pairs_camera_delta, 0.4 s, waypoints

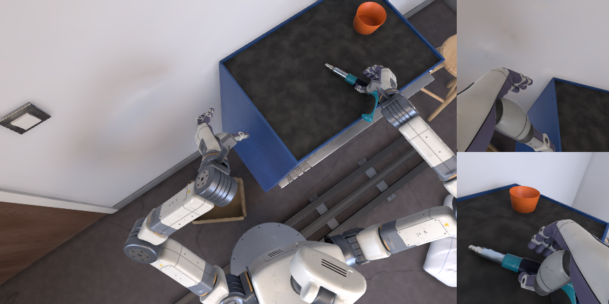R 458 -244 1009, -35 -19 92, 55 -84 3, 43, tips 15 19 124, 21 77 126, 4 77 125, -12 78 122, -27 80 109. L -3 -75 796, 53 -42 74, 80 54 -26, 96, tips 15 12 123, 21 -106 124, 4 -106 125, -13 -107 122, -28 -104 102. Base. Camera 1924, 0 -24 -97

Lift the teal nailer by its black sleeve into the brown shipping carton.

R: position x=+0 y=+6 z=+29 rotation rx=-0.1 ry=+0.0 rz=+0.4 grip=+2 thumb thumb_x=+0 thumb_y=-2 thumb_z=+0 index index_x=+0 index_y=+1 index_z=-1 middle middle_x=+0 middle_y=+0 middle_z=+0 ring ring_x=+0 ring_y=+0 ring_z=+0 little little_x=+0 little_y=+0 little_z=+0 | L: position x=+0 y=+0 z=+0 | base forward=+0 left=+0 turn_left=+0.0
